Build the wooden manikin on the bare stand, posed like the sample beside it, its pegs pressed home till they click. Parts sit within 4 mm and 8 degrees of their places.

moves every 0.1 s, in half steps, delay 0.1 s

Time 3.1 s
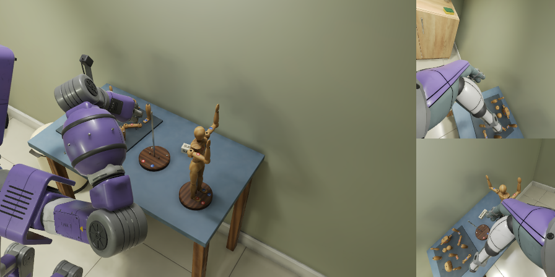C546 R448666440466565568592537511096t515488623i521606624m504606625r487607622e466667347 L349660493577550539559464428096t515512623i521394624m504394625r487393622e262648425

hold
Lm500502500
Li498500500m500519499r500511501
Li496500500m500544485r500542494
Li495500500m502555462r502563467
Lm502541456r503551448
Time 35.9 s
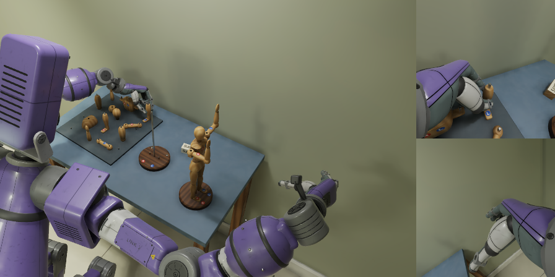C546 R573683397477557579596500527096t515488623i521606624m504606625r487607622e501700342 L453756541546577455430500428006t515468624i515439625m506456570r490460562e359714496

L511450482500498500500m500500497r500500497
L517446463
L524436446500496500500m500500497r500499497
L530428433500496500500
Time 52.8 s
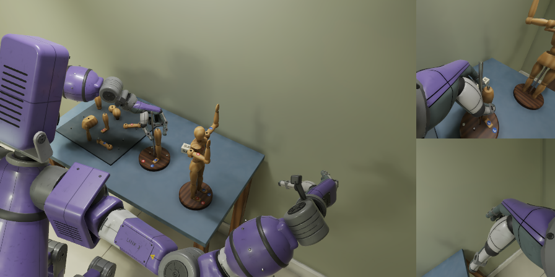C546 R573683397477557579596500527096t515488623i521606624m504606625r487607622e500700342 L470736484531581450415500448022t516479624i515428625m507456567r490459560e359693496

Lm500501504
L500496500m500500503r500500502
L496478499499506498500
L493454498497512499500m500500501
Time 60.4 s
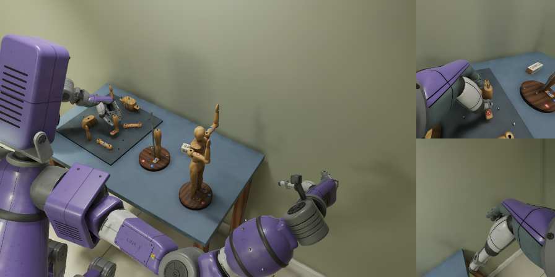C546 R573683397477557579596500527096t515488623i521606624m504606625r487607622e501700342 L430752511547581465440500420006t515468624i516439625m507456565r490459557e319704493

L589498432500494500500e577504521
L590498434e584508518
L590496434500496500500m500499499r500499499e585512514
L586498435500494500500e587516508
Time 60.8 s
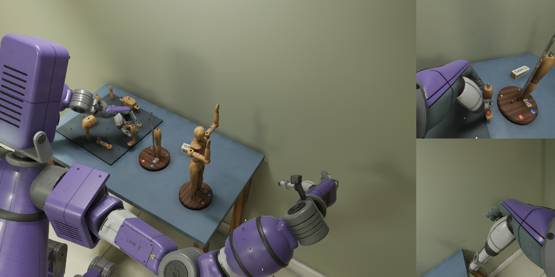C546 R573683397477557579596500527096t515488623i521606624m504606625r487607622e500700342 L449751497547581466442500419006t515468624i516439625m507456563r490458556e337706497

L569496449e573512503
L550500462499496498500e555510500
L525500481
L508500493
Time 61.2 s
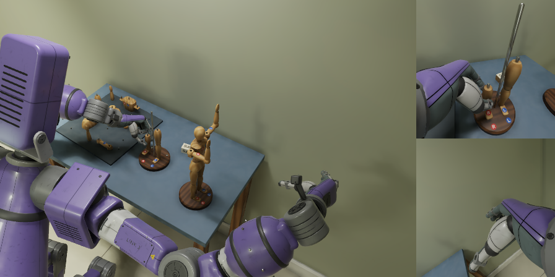C546 R573683397477557579596500527096t515488623i521606624m504606625r487607622e500700342 L460751489549581467444500417007t515468624i516439625m507455562r490457556e347707497

hold
hold
L500502500500496500500
L500504500500494500500
L499506498
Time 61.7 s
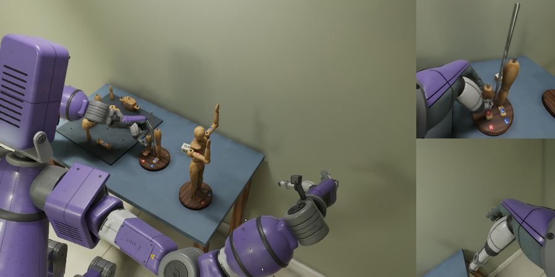C546 R573683397477557579596500527096t515488623i521606624m504606625r487607622e501700342 L460751489550581468446500416007t515468624i516439625m507455562r490457556e349708497

L499510498500498500500
L500514500
L500514500
L500514500
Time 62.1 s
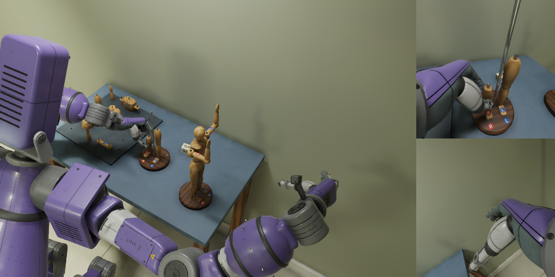C546 R573683397477557579596500527096t515488623i521606624m504606625r487607622e501700342 L460753489550581469447500415007t515468624i516439625m507455562r490457556e349710497

L500512500
hold
hold
hold
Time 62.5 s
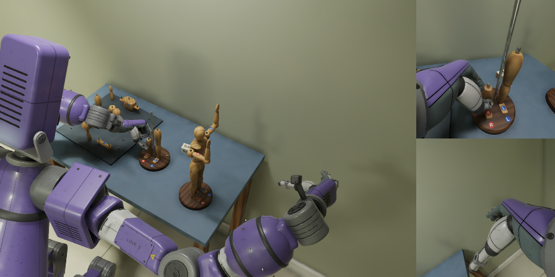C546 R573683397477557579596500527096t515488623i521606624m504606625r487607622e501700342 L460755489550581469447500415007t515468624i516439625m507455562r490457556e349711497

L500502500t501493498i501507498
Lt501500500i500501500
Lt500501500i500499500
Lt500502500i500498500
Lt500502500i500498500
Lt500502500i500497500
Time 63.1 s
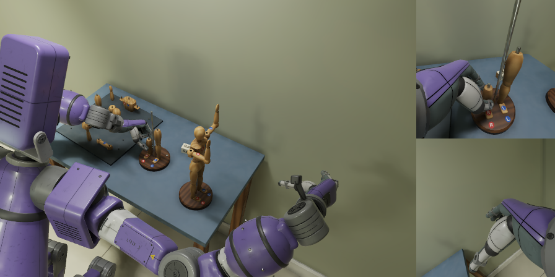C546 R573683397477557579596500527096t515488623i521606624m504606625r487607622e501700342 L460756489550581469447500415009t515470624i515437625m507455562r490457556e349712497

Lt500505500i500494500m500501504r500501504
Lt500505500i500494500m500501506r500502506
Lt500504500m500500507r500503507
Lm500500506r500501505
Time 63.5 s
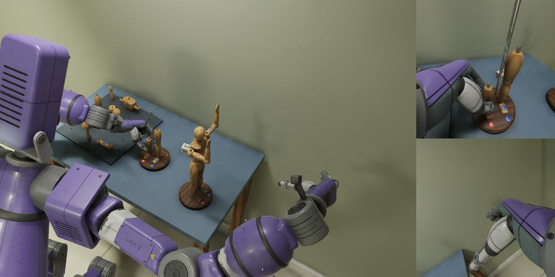C546 R573683397477557579596500527096t515488623i521606624m504606625r487607622e501700342 L460756489550581469447500415016t515475624i515431625m507456566r490458559e349712497

Lt500501500m500500506r500500504
Lm500500502
L500490500m499500502r500500502
L500474500
